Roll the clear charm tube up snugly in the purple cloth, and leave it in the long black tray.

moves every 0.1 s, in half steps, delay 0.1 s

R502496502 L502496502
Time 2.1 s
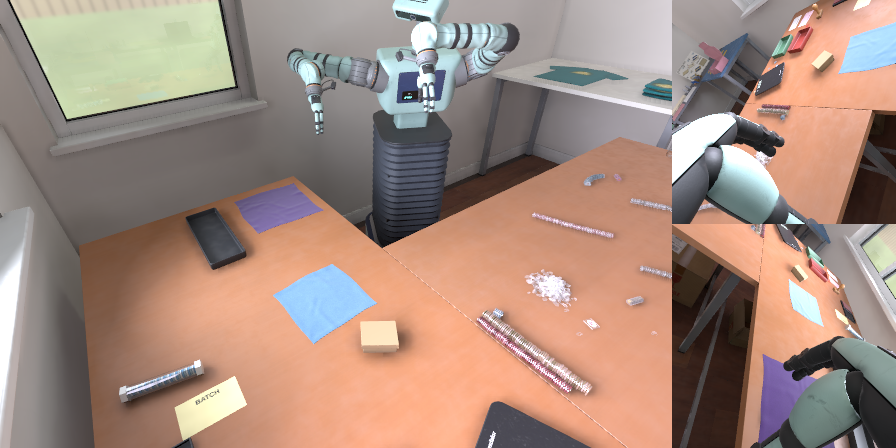C535 R478623590500600500505500400081t513490603i518589604m503590605e454580683 L563589533500600500495500600081t513510603i518411604m503411605e634554579

B502498501
B506494505
B513489510
B520484515
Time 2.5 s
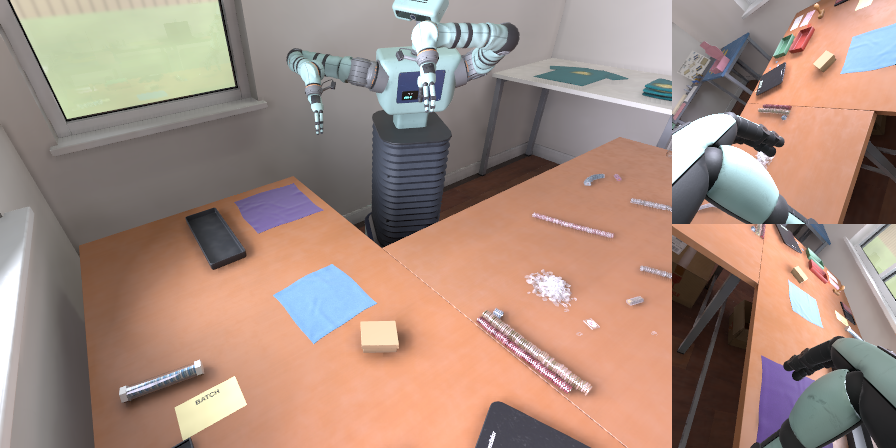C535 R478623587500600500506500400081t513490603i518589604m503590605e453580681 L563589532500600500494500600081t513510603i518411604m503411605e633554578

B526478520
B531473524
L500498500 B536469528
B541466531
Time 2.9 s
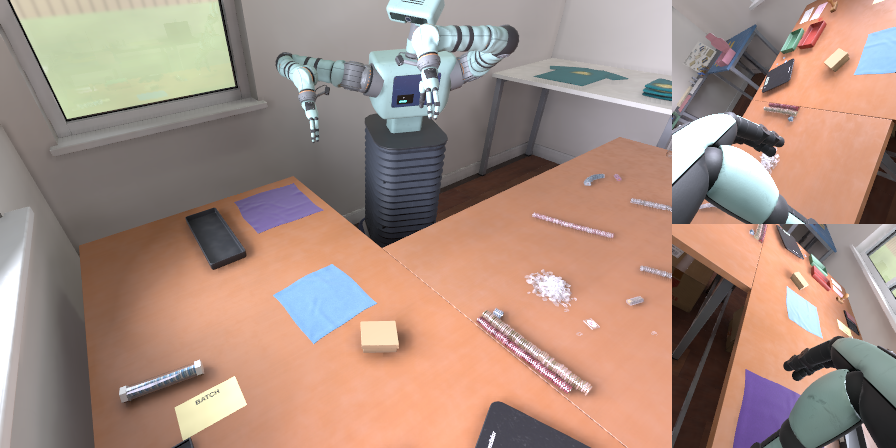C535 R474623567500600500512500401081t513490603i518589604m503590605e444580662 L562589518500600500487500599081t513510603i518411604m503411605e629554570

B545463534
B549460537
B551457539
B553456540
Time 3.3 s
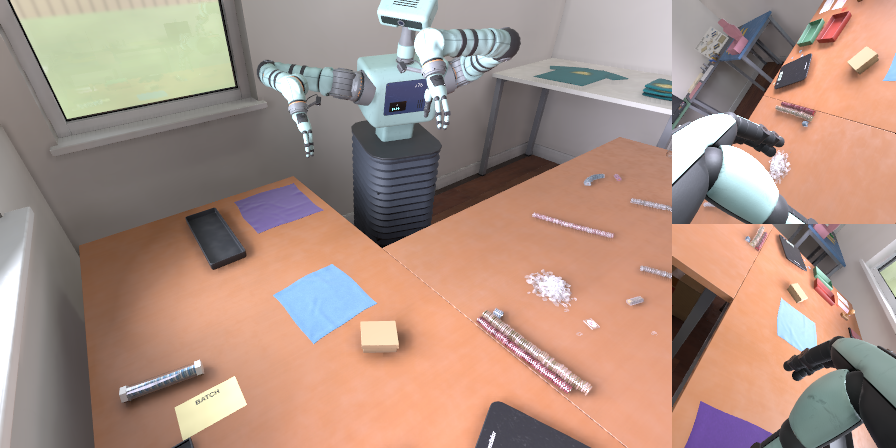C535 R470623535500600500523500403081t513490603i518589604m503590605e430580627 L563589495500600500477500597081t513510603i518411604m503411605e625554555

B554456541
B554456541
B552457540
B551458539
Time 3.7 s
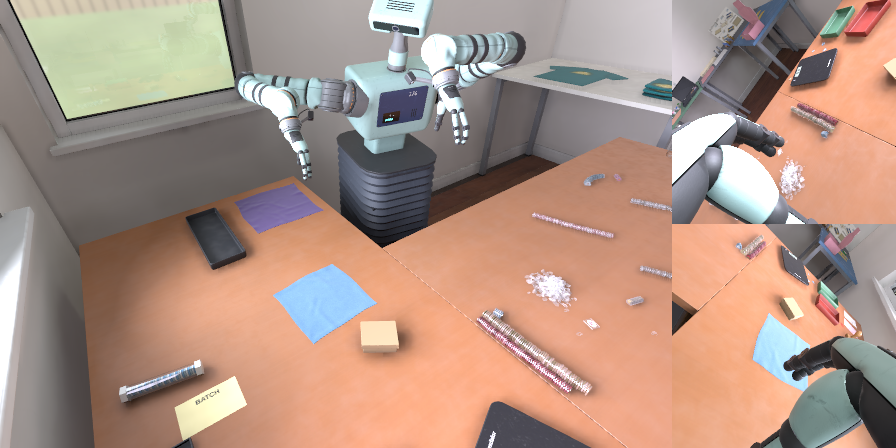C535 R469623497500600500535500406081t513490603i518589604m503590605e419580584 L567589469500600500465500594081t513510603i518411604m503411605e621554537

B549460537
B545462534
B541466531
B537469528
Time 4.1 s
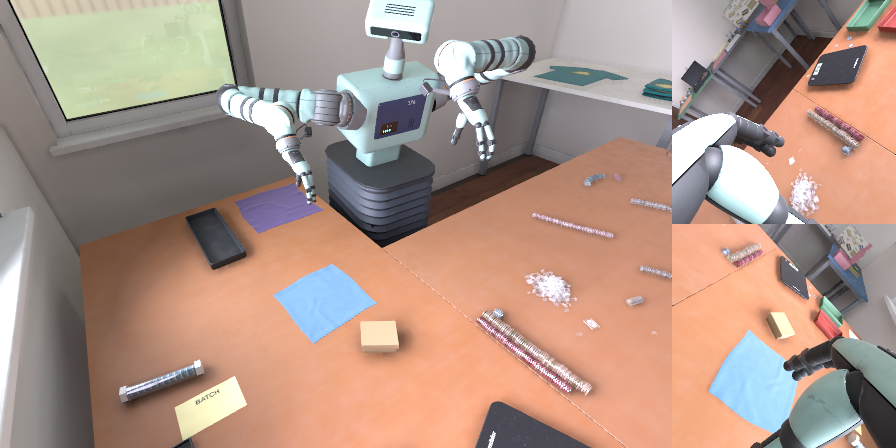C535 R473623464500600500545500411081t513490603i518589604m503590605e413580544 L573590447500600500455500589081t513510603i518411604m503411605e620554519

B531474524
B525479520
B519483515
B513488510
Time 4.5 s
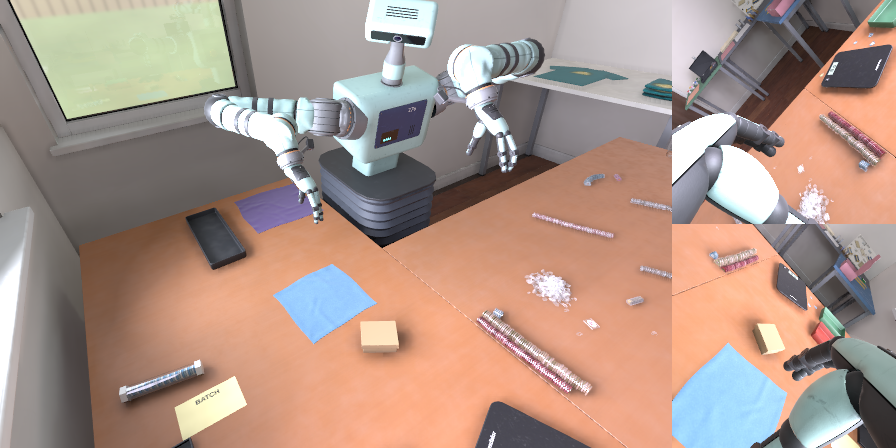C535 R477623443500600500551500414081t513490603i518589604m503590605e412580517 L579589433500600500449500586081t513510603i518411604m503410605e620554508

B507494505
hold
hold
hold
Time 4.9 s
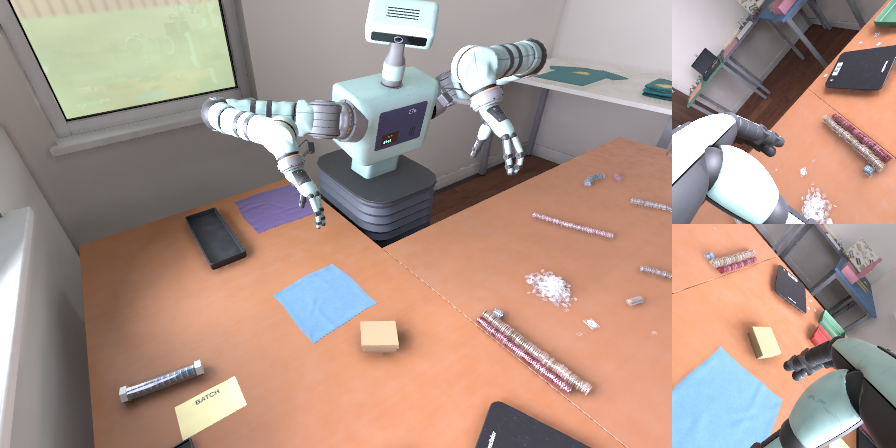C535 R478623440500600500552500415081t513490603i518589604m503590605e412580510 L579589431500600500448500585081t513510603i518411604m503411605e620553505

hold
hold
hold
hold
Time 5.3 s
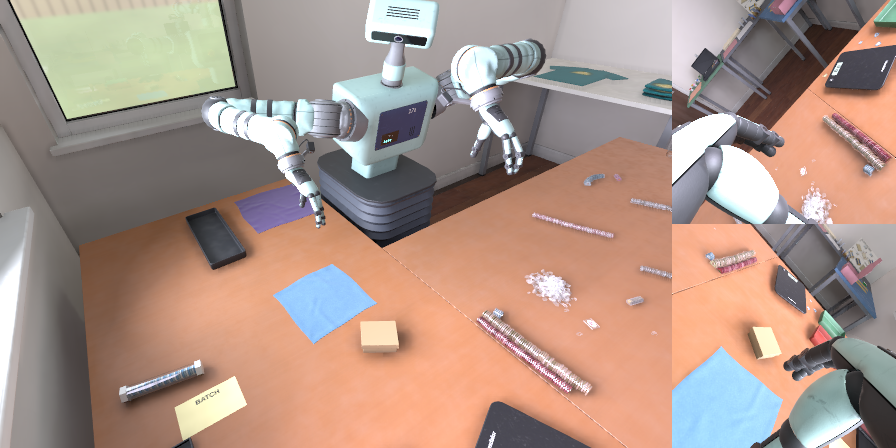C535 R478623440500600500552500415081t513490603i518589604m503590605e412580510 L579589431500600500448500585081t513510603i518411604m503411605e619554505

hold
R500496502
R496492492496500500500
R482486469490502499500 L500498502
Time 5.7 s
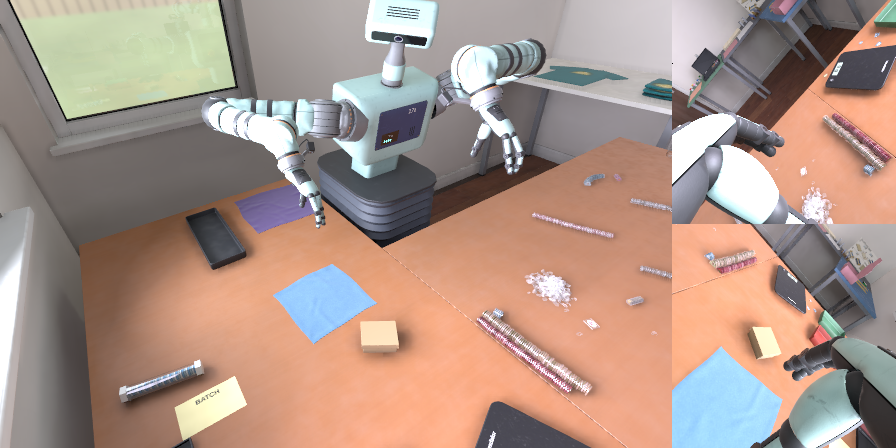C535 R478623439500600500552500415081t513490603i518589604m503590605e412580510 L580589431500600500448500585081t513510603i518411604m503411605e620554505

R465476438480504499500e497530490
R441466411470506502500e497544486
R418458390464508502500e499556480
R393456377460512504500e502568470
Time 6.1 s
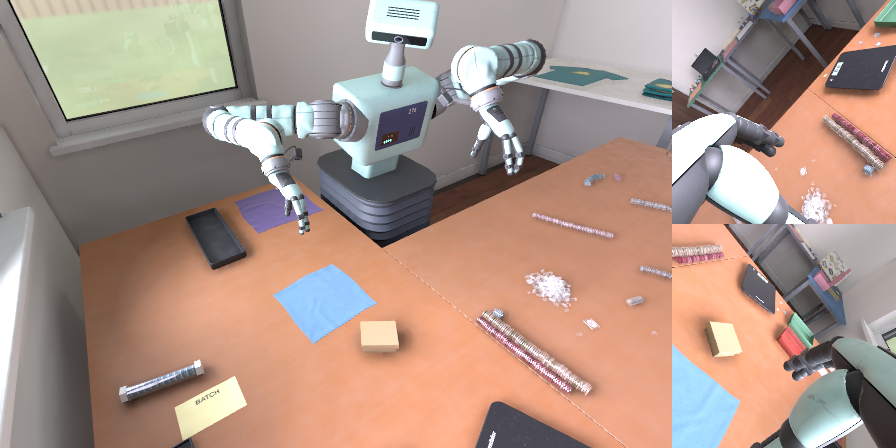C535 R468618423500599483550486414081t513490603i518589604m503590605e412586508 L579589431500600500448500585081t513510603i518411604m503410605e620554505

R367464373458516510500e508580462
R347478374461520514500e514582453 Le498502498
R338502382467522518500e523586443
R338528394477524521500e531580434
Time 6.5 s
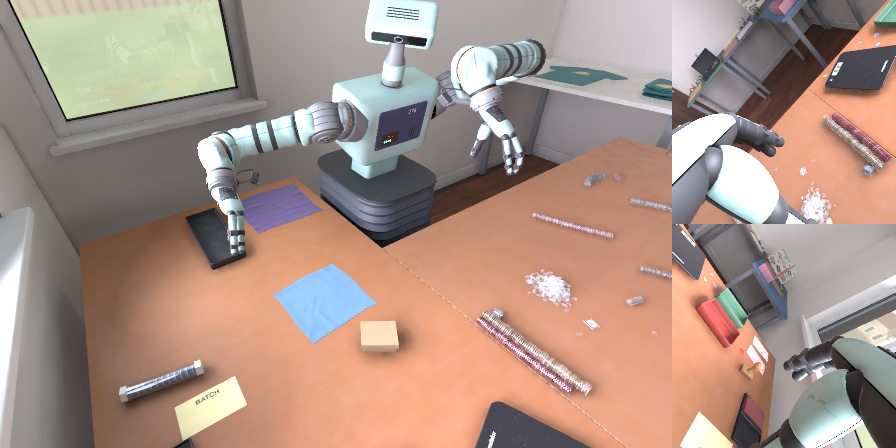C535 R437612394490590458541465416081t513490603i518589604m503590605e413602501 L579589431500600500448500585081t513510603i518411604m503411605e620554505

R351558406485522525500e540574426
R372584419495520526500e548566421
R400602431505516526500e554556419
R431612444511510525500e556544421
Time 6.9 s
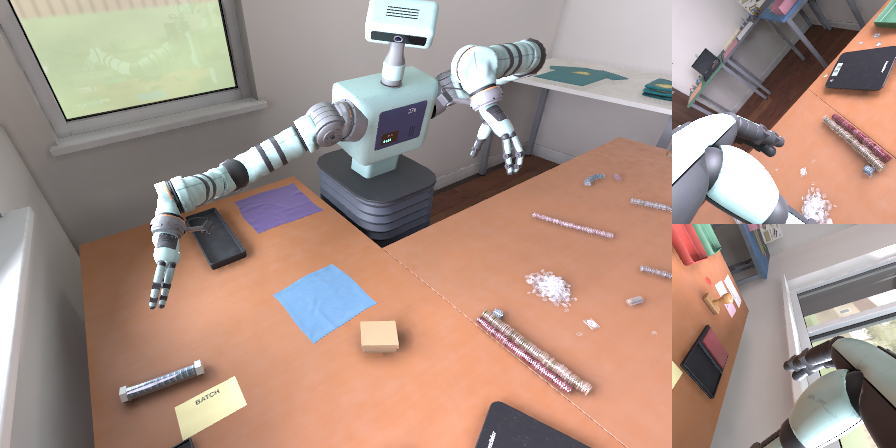C535 R406627375469584455535466413081t513490603i518589604m503590605e421617485 L579589431500600500448500585081t513510603i518411604m503411605e620553505

R460610454515504525500e556532425
R484600463517498523500e555520433
R501584472517496519500e549512441
R509564482515494515500e542506452
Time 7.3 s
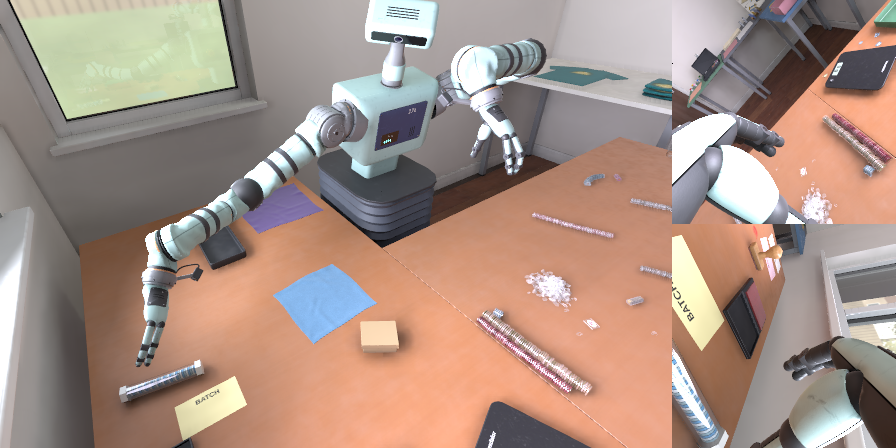C535 R398651365455583465539483409081t513490603i518589604m503590605e432624470 L579589431500600500448500585081t513510603i518411604m503410605e620554505

R511544489513494511500e532502464
R508524496508496508500
R504506500
hold
